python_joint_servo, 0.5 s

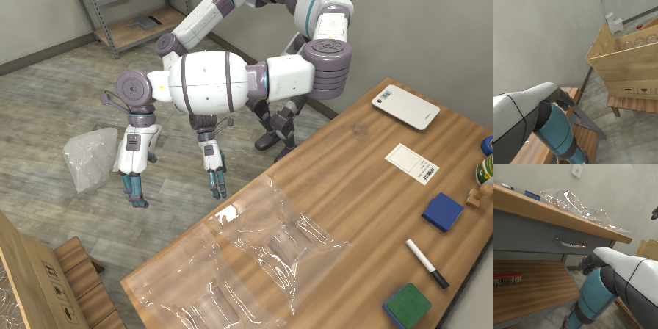R joints 96 14 -83 91 -138 38 -141, 706 299 658, 0 34 -94, 64 72 26, 119, tips 21 -14 152, 30 130 153, 5 130 154. L joints -43 142 79 78 63 -84 87, 951 288 912, -1 0 -100, -72 -70 1, 119, tips 21 14 152, 29 -130 153, 6 -130 154. Torso joints 281. Camera 1011 771 1544, -39 -43 -81, -75 67 1
right.servo_j([1.675, 0.244, -1.457, 1.592, -2.404, 0.666, -2.458])
right.gripper.move(0.119)
right.move_thumb(0.021, -0.014, 0.152)
right.move_index(0.030, 0.130, 0.153)
right.move_middle(0.005, 0.130, 0.154)
left.servo_j([-0.759, 2.482, 1.373, 1.369, 1.092, -1.468, 1.514])
left.gripper.move(0.119)
left.move_thumb(0.021, 0.014, 0.152)
left.move_index(0.029, -0.130, 0.153)
left.move_middle(0.006, -0.130, 0.154)
torso.move(0.281)

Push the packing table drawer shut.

finish()
